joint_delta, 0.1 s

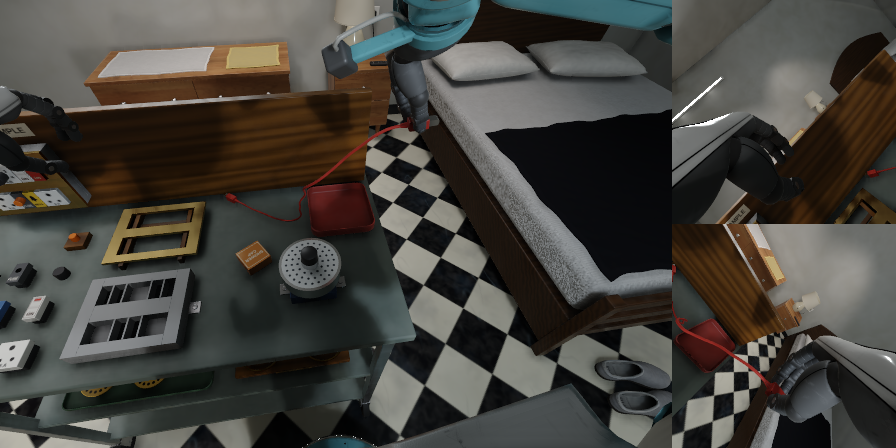R joints 114 40 -83 121 72 -114 74, 443 -210 348, -5 -32 -95, 99 -16 0, 10, tips 16 34 124, 24 59 126, 7 59 126. L joints 40 35 -4 119 45 -76 8, 554 254 306, 47 -17 -87, -82 29 -50, 29, tips 15 -25 124, 24 -69 125, 6 -69 125. Torso joints 353. Base. Camera 128 -20 554, 62 -16 -77, -26 -97 0

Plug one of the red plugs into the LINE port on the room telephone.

R582525463512562513499490t502521492i498490497m499490495 L500500500500500500500501t500500500i500499500m500500500 B500500500
